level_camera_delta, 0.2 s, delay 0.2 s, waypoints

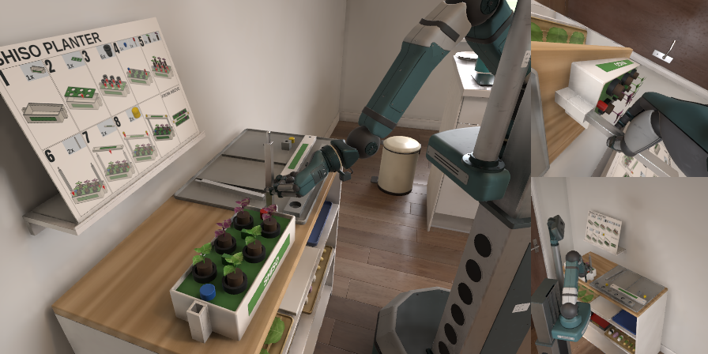R -1 441 710, -88 31 36, -34 12 -93, 4, tips 15 32 124, 16 59 126, 7 44 65. Base. Camera 1438, -2 51 86, 100 4 0

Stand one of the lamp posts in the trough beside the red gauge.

R500501500498500500514t501488499i500513499m500499503 B500500500
